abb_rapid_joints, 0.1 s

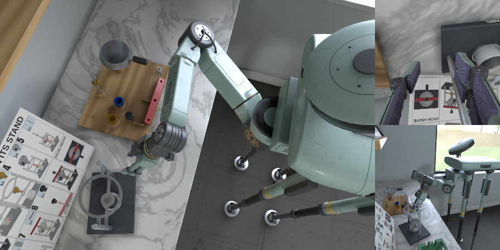R joints 40 102 -67 134 -96 88 -95, 616 208 91, 48 22 -85, -23 97 12, 50. Torso joints 594. Base. Camera 428 382 1045, 4 -34 -94, -97 -26 5
MoveAbsJ [40.2,101.6,-67.2,134.1,-96.2,88.1,-94.9], vmax, fine, tool0;
g_MoveTo 49.7;
Set_torso [593.7];
Set_base [0.0,0.0,0.0];

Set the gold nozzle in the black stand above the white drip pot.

MoveAbsJ [43.0,101.1,-67.1,125.1,-88.2,91.2,-102.2], vmax, fine, tool0;
Set_base [-0.1,-0.1,0.0];
